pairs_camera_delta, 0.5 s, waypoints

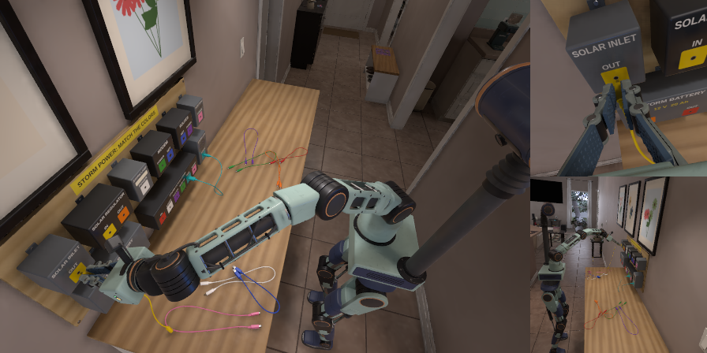R -400 227 606, -86 18 48, 24 -68 69, 10. Base. Camera 992, 7 -70 -71

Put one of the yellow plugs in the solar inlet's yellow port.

position x=-14 y=-3 z=+1 rotation rx=+0.0 ry=-0.1 rz=+0.0 grip=-10 | base forward=-1 left=+0 turn_left=+0.0
